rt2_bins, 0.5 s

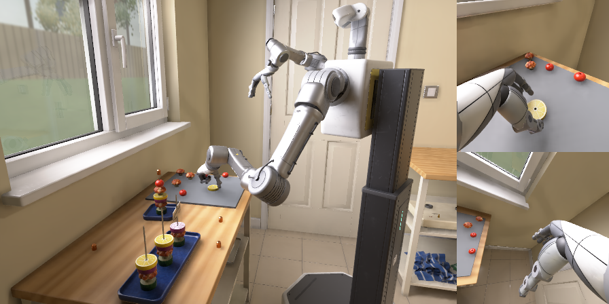R 559 -59 429, 0 0 -100, 100 0 0, 104, tips 9 -10 133, 25 112 135, 7 113 135, -11 113 131. L 554 299 40, 6 -42 -90, -99 -14 0, 41, tips 12 -12 134, 17 -90 136, 7 -47 80, -11 -43 71. Base. Camera -397 1192 536, 67 -70 -26, -73 -69 -1

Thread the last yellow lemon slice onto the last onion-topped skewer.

0 128 128 128 128 128 128 0 128 128 128 128 128 128 128 128 128 128 128 128 127 128 120 128 128 128 176 129 127 128 128 134 128 128 128 128 128 128 128 128 128 128
